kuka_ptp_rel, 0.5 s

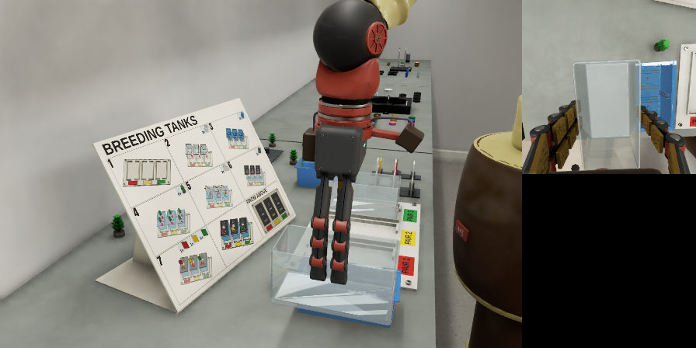R joints -37 30 21 78 0 51 57, 568 400 160, 1 0 -100, -34 -94 -1, 85. Torso joints 277. Base. Camera 685 967 479, -3 -94 -34, -100 3 -1

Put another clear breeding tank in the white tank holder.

PTP_REL {A1 8.64, A2 -13.96, A3 5.62, A4 16.31, A5 -0.06, A6 -7.98, A7 -8.54}
GRIP(77.7)
